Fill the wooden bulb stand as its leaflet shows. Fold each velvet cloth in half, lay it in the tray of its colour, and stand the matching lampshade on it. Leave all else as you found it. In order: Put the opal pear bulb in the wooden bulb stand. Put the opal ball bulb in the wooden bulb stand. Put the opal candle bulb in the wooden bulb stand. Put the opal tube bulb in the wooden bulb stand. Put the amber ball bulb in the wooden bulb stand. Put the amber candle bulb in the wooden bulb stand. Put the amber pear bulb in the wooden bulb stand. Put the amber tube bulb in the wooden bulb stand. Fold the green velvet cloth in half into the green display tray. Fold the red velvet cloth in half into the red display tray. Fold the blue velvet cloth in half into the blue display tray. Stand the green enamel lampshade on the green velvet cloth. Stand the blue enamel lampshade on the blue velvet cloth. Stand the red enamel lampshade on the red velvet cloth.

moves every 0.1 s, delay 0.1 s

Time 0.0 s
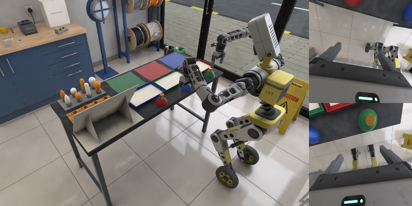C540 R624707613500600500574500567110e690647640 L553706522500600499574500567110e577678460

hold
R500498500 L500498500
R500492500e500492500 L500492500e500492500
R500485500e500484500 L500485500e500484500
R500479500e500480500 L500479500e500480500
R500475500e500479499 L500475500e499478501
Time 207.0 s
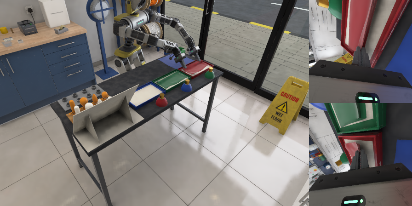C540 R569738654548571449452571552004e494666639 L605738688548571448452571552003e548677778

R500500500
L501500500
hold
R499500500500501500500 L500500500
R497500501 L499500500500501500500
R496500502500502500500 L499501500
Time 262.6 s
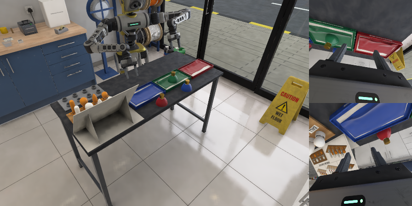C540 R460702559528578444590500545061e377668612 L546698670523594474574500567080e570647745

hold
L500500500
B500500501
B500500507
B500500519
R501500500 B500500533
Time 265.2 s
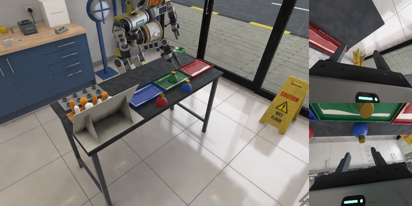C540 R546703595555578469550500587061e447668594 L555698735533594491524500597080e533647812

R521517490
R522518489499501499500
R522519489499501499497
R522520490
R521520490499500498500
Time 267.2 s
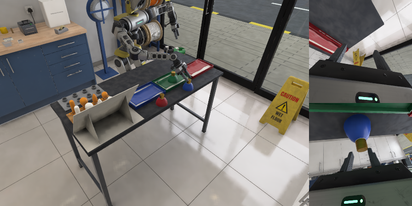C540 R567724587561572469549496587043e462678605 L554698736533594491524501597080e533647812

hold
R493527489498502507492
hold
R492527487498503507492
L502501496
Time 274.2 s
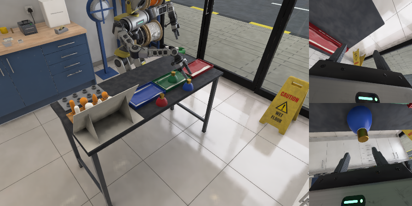C540 R566715585557575467551500586066e463673603 L555698735533594492524500597080e533647812

R508512506
R507510505
R504506503
hold
hold
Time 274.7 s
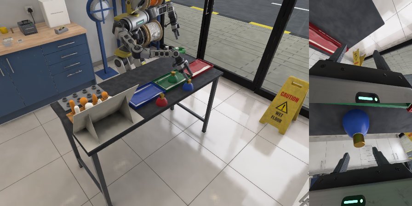C540 R569720588557575466551500586069e466675606 L555698735533594492524500597080e533647812

hold
hold
hold
R500499499
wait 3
R500501500
R500503500
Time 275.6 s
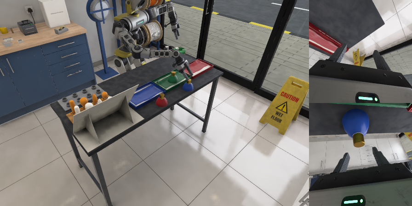C540 R569720588557575466551501586069e466675606 L555698735533594492524500597080e533647812

R500505500
R500506500
R500506500
R500506501
R500506501
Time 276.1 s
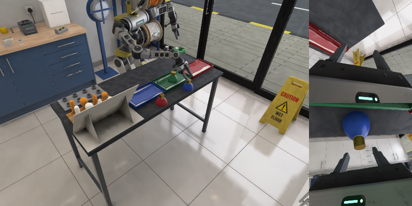C540 R569723588557575466551501586069e466676607 L555698735533594492524500597080e533647812

R500506500
R500506500
R500506500
R500505500
R500505500
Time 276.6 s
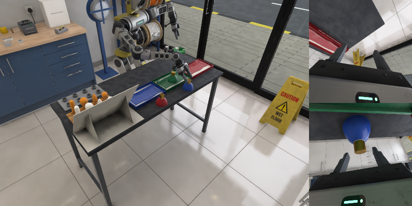C540 R569726588557575466551501586069e466677607 L555698735533594492524500597080e533647812

R500506501
R500506501
R500506500
R499506499
R499505500
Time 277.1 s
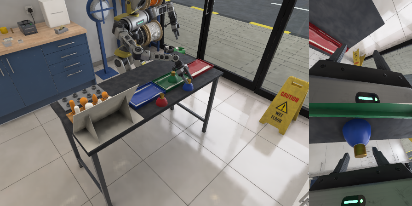C540 R569729588557575466551500586069e467679608 L555698735533594492524500597080e533647812

R500504500501500499500
hold
hold
hold
R500500500499500500492
hold
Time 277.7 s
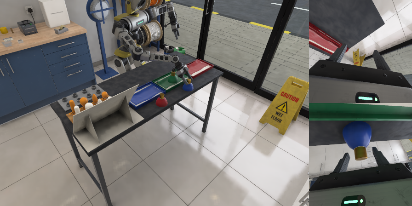C540 R569730588557575467551499586069e466680608 L555698735533594492524500597080e533647812

hold
R500500500501500500492
hold
R500500500500500500492
hold
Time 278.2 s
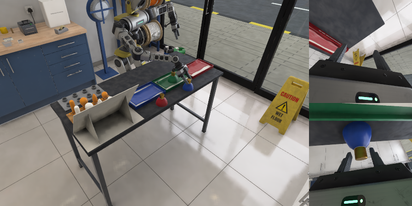C540 R569731588557575467551499586053e466680608 L555698735533594492524500597080e533647812

R500500500500500500492
hold
R500500500500500500492
hold
R500500499500500500492
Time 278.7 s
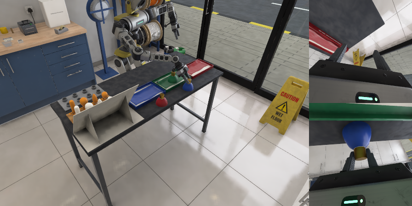C540 R569730588557575467551499586033e466680608 L555698735533594492524500597080e533647812

hold
hold
R500500500
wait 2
R500493500
R500484500
R500475500
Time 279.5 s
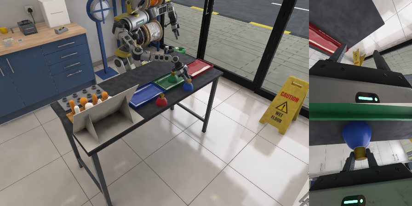C540 R569730588557575467551500586033e466679608 L555698735533594492524500597080e533647812

R500471501500499501500
R500469500
R499469500
R494471498499501500500e495485491
R488475496499502500500
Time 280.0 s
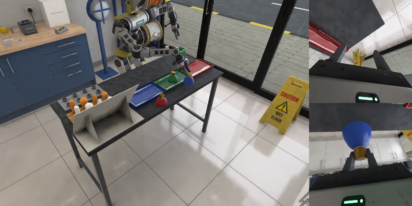C540 R569714588557575467550500587033e466673605 L555698735533594492524500597080e533647812

R479485492500503500500
R473494490500504500500
R470500489500504500500
R471500489501504500500
R470500489501504500500
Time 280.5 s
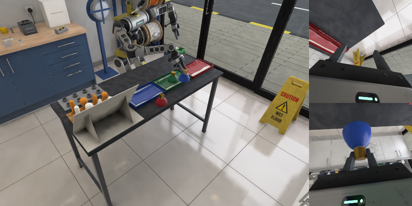C540 R557707583555575463555501583033e455670598 L555698735533594491524500597080e533647812

R470500490500504500500
R471500490500504500500
R471500489500504501500
R470500489500504501500
R470500489500504500500
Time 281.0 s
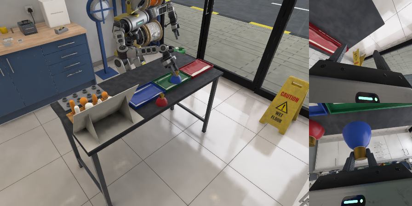C540 R540707577552575459562500579033e440670593 L555698735533594491524500597080e533647812

R470500489500504500500
R471500489500504500500
R471500490500504500500
R470500490500504500500
R470500489500504500500
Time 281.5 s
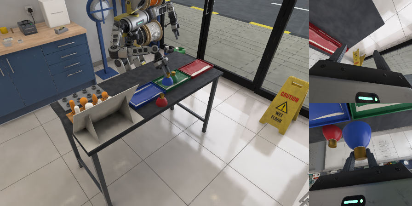C540 R524707571549575455567500574033e425668590 L555698735533594491524500597080e533647812

R470500489500504500500
R471500490500504500500
R470500490500504500500
R470500489500504501500
R470500489500504501500
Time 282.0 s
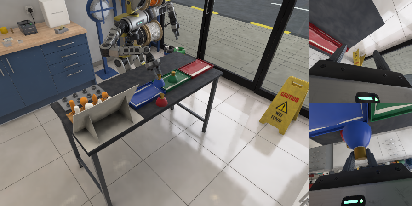C540 R507707565545575452573500568033e410664591 L555698735533594491524500597080e533647812

R470500489500504500500
R470500489500504500500
R470501490500504500500
R472503490500504500500
R477511492
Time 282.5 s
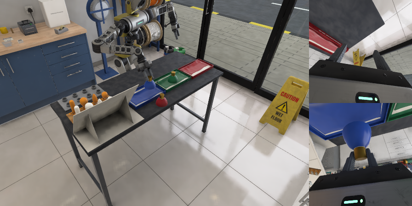C540 R490707559541575448578500563033e396658594 L555698735533594491524500597080e533647812

R484520495500502500500
R491523497
R497522499
R500517500
R500511500
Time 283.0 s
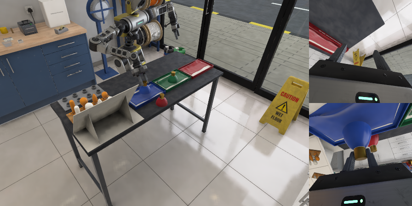C540 R483717556539575447580500560033e392656596 L555698735533594492524500597080e533647812

R500506500
hold
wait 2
R500500500
R500502500
R500504500
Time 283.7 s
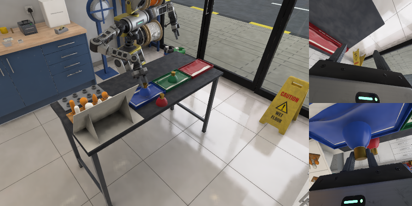C540 R483720556539575447580500560033e393657595 L555698735533594492524500597080e533647812

R500505501
R499505501
R499505500
R500505500
R500505500
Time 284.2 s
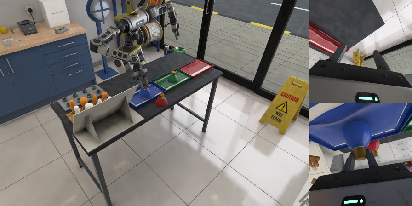C540 R483723556539575447580500560033e393658595 L555698735533594492524500597080e533647812

R500505500
R500505500
R500505501
R500505501501500500500
R500505500
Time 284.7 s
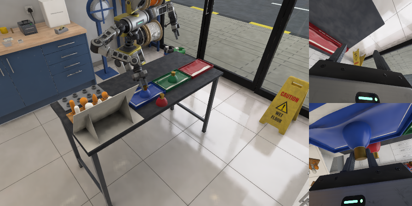C540 R483726556539575447580501560033e394659595 L555698735533594492524500597080e533647812

R500503500
R499504501
hold
R500500500500500500500
R500500499
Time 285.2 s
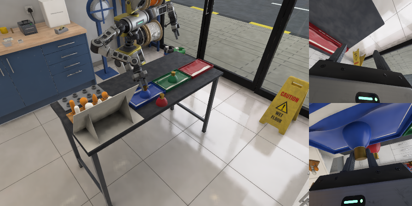C540 R483727557540575447580500560033e394659595 L555698736533594491524501597080e533647812

hold
hold
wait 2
R500501500501500501535
hold
hold
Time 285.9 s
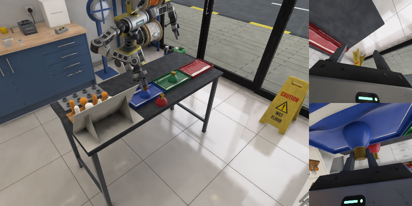C540 R483726556540575447580500560034e394659595 L555698735533594491524500597080e533647812

hold
hold
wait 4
R500500501
hold
hold
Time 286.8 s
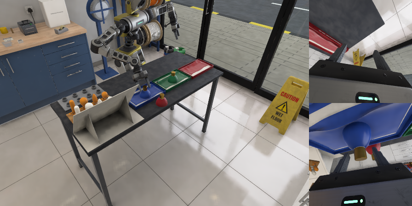C540 R483727557539576448580500560068e394659595 L555698735533594492524500597080e533647812

R500493500
R500485499
R500478499499501500500
R500474500
R500472499
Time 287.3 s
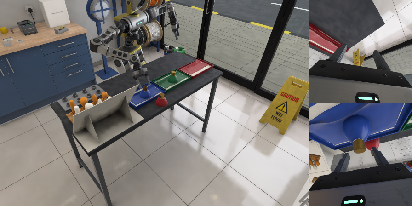C540 R483719557539575447581500559068e393658595 L555698735533594492524500597080e533647812

R502473498
R510478494500499499500
R518485490
R523493487
R525498486499499500500
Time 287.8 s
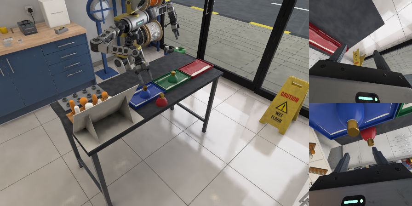C540 R488708553540575447580500560068e394657595 L555698735533594492524500597080e533647812

R525500485
R524500486499499500500
R525500486
R525500486500499499500
R525501486500498499500
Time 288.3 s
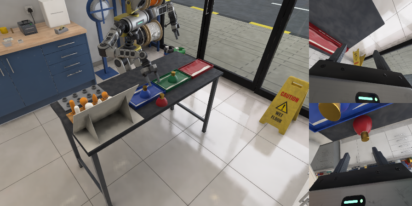C540 R502708545541574447579500561068e408664591 L555698735533594492524500597080e533647812

R524503486
R521510487499499500500e522505499
R517516489
R510519493
R504519497
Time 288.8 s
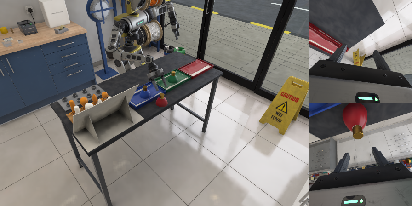C540 R514713539542574448578500563068e422668590 L555698735533594492524500597080e533647812

R501515499
R500511499
R501506500
hold
R500500500
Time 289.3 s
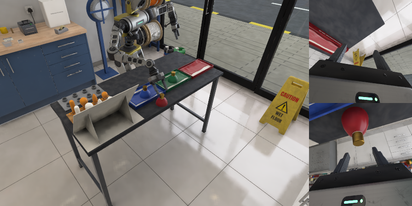C540 R515719538542574448578500563068e424671591 L555698735533594492524500597080e533647812

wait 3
R500501500
R500503500
R500504500
R499505500
R499506500
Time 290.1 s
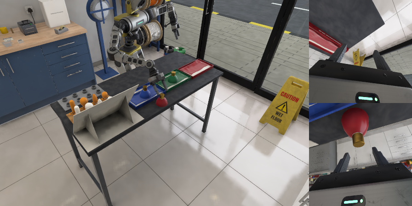C540 R515720538542574448578500563068e424671591 L555698735533594492524500597080e533647812

R500506500
R500505500
R500505500
R500505500
R500506501500499500500
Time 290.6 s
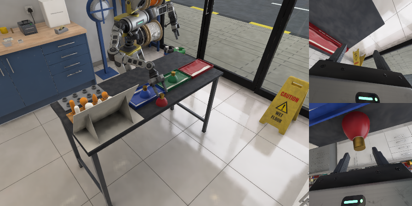C540 R514723538542574448578500563068e424673591 L555698735533594492524500597080e533647812

R499506501
R499506500
R500505499
R500505500
R500505500
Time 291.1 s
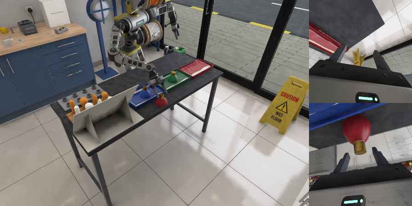C540 R514726538543574448577500564068e424674592 L555698735533594492524500597080e533647812

R500506500
R500506500
R500505501
R500504501
R500504500
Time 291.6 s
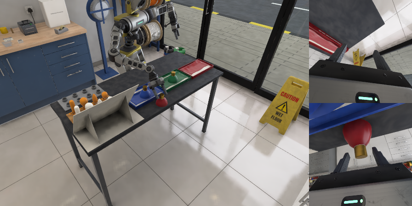C540 R514729538543574448577500564068e424675592 L555698735533594492524500597080e533647812

R500503500
hold
hold
R500500500500500499492
hold
R500500500500500500492
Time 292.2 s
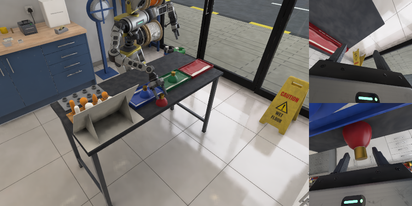C540 R514731538543574448577500564060e424675592 L555698735533594492524500597080e533647812

R500499500
R500499500500500500492
hold
R500500500500500500492
hold
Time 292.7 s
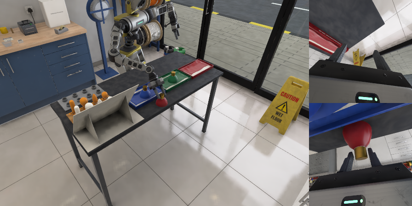C540 R514730538543574448577500564044e424675592 L555698735533594492524500597080e533647812

R500500500500500500492
hold
hold
hold
R500493500500500500492
R500485500
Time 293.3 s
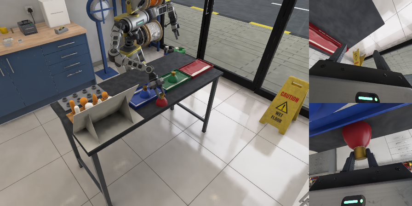C540 R514730538543574448577500564033e424675592 L555698735533594492524500597080e533647812

R500476500
R500470500
R500468499
R500469500
R500469500
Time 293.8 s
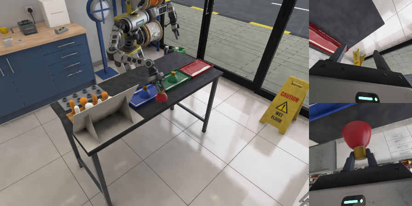C540 R514717538543574448577500564033e423671591 L555698735533594492524500597080e533647812

R501469500
R504471505500499501500
R507474510500498500500
R513484518500497500500
R516494524500496500500
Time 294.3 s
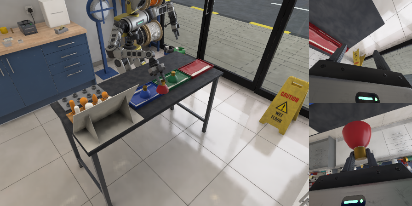C540 R516701540544574449576500565033e423666590 L555698735533594492524500597080e533647812

R518498526500495500500e508500500
R518500526500495500500e509499500
R518500527500496500500
R518500526500496500500
R518500526500495500500
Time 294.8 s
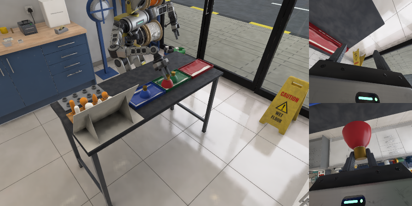C540 R525699555548574452571500571033e428666590 L555698735533594492524500597080e533647812

R518500526500495500500
R518499527500495500500
R518499527500495500500
R518500527501495500500
R518500526500496500500
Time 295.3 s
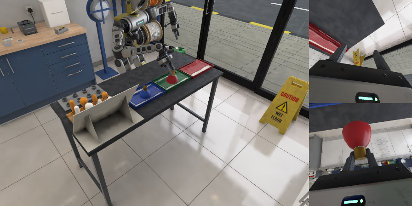C540 R535699569552574457564501577033e435668591 L555698735533594492524500597080e533647812

R518500526500496500500
R518500527500495500500
R517500527500495499500
R517500526500495499500e516499504
R518500526500495500500
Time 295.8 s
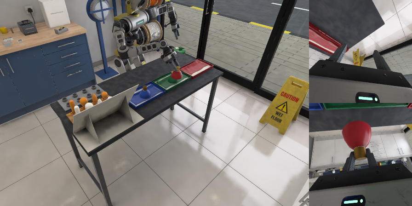C540 R545699584556574462557500582033e444670594 L555698735533594492524500597080e533647812

R518499526500495500500
R517500527500496500500
R517500526500496500500
R518499526500495500500
R518499527500495500500
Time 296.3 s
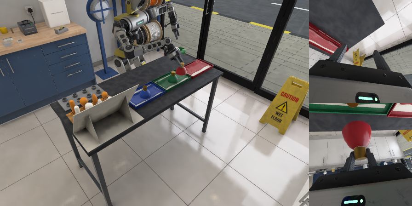C540 R554699599559574467549500587033e454670597 L555698735533594492524500597080e533647812

R518500527500495500500
R517500526500496500500
R517499526500496500500
R517500527500495500500
R518500527500495499500
